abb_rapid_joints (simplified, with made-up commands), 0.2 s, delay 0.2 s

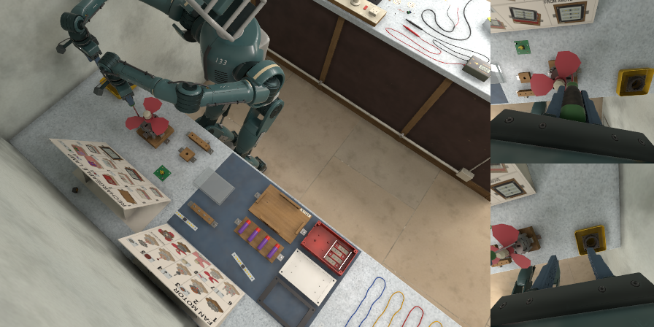R joints 123 56 -107 91 -72 100 24, 469 -325 290, 0 1 -100, 17 -98 -1, 56. L joints 114 -10 -99 61 117 -91 61, 455 -114 262, 0 0 -100, -14 -99 0, 29. Torso joints 366. Base. Camera 599 780 1422, -25 -31 -92, -77 64 0
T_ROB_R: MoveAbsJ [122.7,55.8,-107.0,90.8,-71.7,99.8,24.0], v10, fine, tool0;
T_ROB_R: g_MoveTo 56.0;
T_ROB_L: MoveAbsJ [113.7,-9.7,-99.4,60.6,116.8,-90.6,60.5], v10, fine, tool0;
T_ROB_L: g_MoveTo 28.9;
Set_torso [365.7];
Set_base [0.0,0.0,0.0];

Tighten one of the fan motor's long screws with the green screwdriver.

T_ROB_R: MoveAbsJ [122.6,55.9,-107.1,90.9,-71.8,99.6,24.0], v10, fine, tool0;
T_ROB_L: MoveAbsJ [116.5,-9.4,-105.7,60.3,122.5,-87.3,111.2], v150, fine, tool0;
T_ROB_L: g_MoveTo 1.0;
Set_torso [367.7];
Set_base [0.0,0.1,0.0];
